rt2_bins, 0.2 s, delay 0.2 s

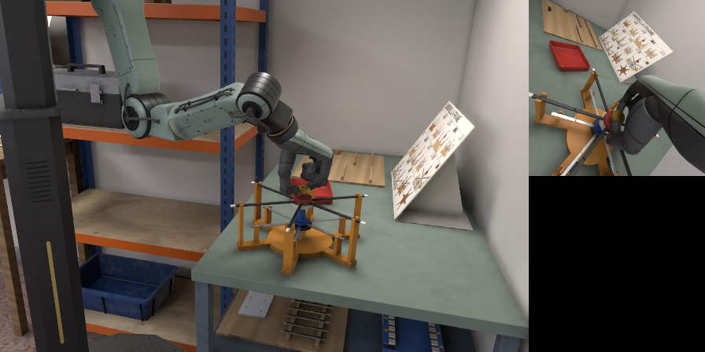R 392 -387 124, 4 0 -100, 100 3 4, 11, tips 22 35 129, 24 76 129, 8 54 76, -14 51 67. Base. Camera -128 -1138 470, 46 83 -32, 88 -48 3

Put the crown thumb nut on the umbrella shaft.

0 128 128 127 128 128 128 255 128 128 128 128 128 128 128 128 128 128 128 128 128 128 128
